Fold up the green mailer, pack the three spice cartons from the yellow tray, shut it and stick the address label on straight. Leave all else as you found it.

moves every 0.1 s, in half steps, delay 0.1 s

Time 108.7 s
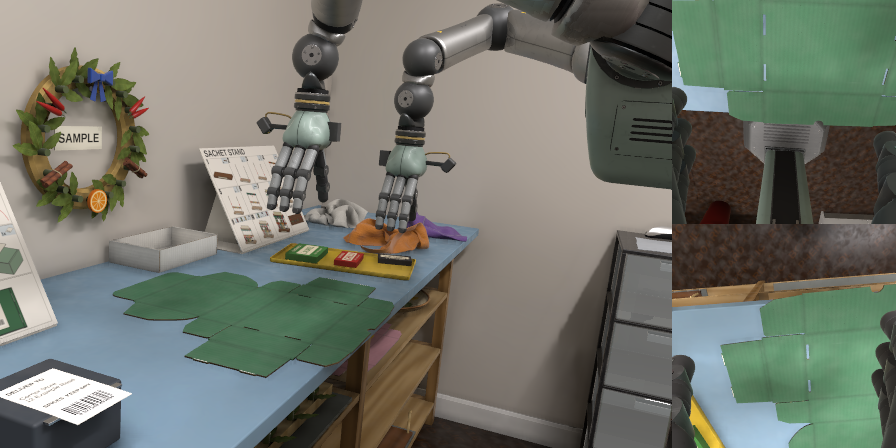C511 R537554548500600499461499408126t500425645i523574647m500574647r477574647e585451594 L490542506501600500540500592126t500576645i523426647m500426647r477426647e504446436

L502500494500494500500
L503504482499462502500t500498501i500501501m500501501r500501501e497500490
L506510466499426502500t500494502i500503501m500503501r500503501e494500476
L507512458499410502500t500497500i500503500m500503500r500503500e488512468
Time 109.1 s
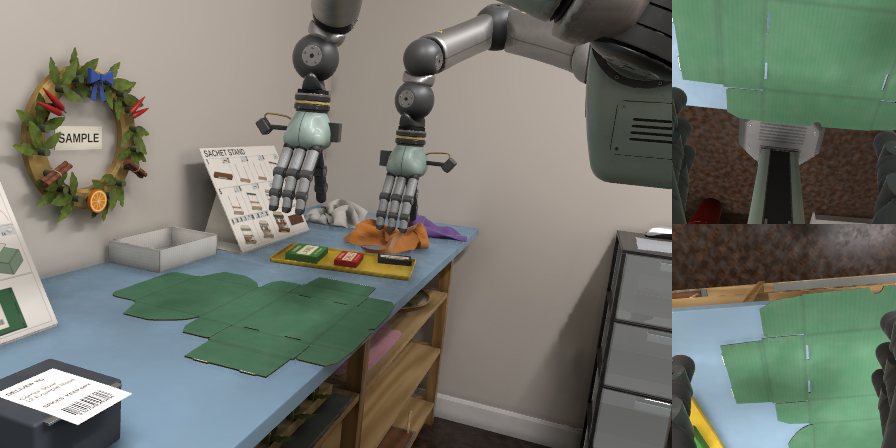C511 R537554548500600499461499408126t500425645i523574647m500574647r477574647e585451594 L490543504500600500521500598126t500575645i523426647m500426647r477426647e503446433

L507512458499406502500t500495502i500503501m500503501r500503501e492504469
L509512459501406503500t500502499i500499499m500499499r500499499e492506469
L511512459501408503500t500499499i500502499m500502499r500502499e489516466
R503498499 L513512460500408500500t500498500i500501500m500501500r500501500e494506470
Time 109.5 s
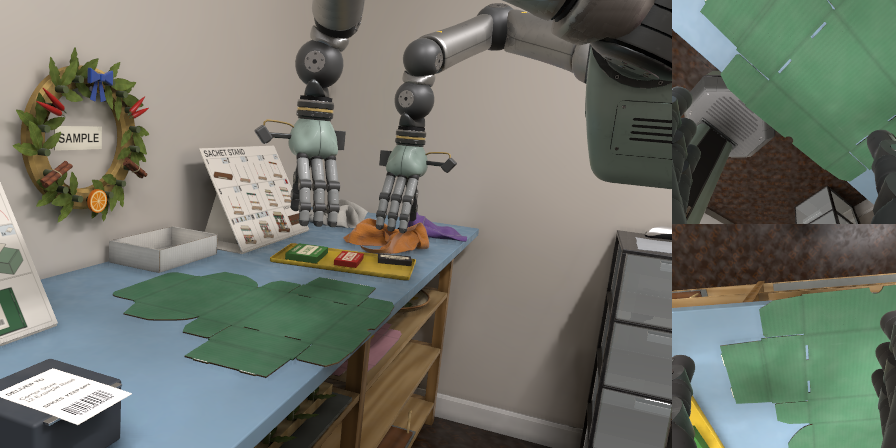C511 R537554548500600499461499408126t500425645i523574647m500574647r477574647e585451594 L492546495499600499454500589125t500572646i523429647m500429647r477429647e501448425

L513512460500406500500t500488503i500506502m500506502r500506502e496502471
L513510460502406501500t500500499i500501500m500501500r500501500e493514467
L515510461502408501500t500498498i500503499m500503499r500503499e493518467
R501498498 L517510461502408501500t500501498e498504471
